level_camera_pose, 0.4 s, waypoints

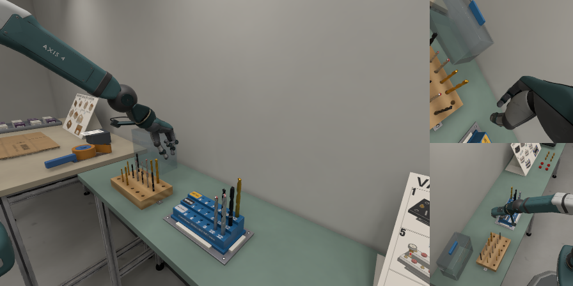R -152 270 661, 27 96 -7, 49 -7 87, 8, tips 15 31 125, 15 63 126, 6 44 74. Base. Camera 460, 1 33 94, 100 -2 0
R462568415527596493549493587008t500500500i500500500m500500500 B500500500

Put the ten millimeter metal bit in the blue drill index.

R447574430527596498535492594008
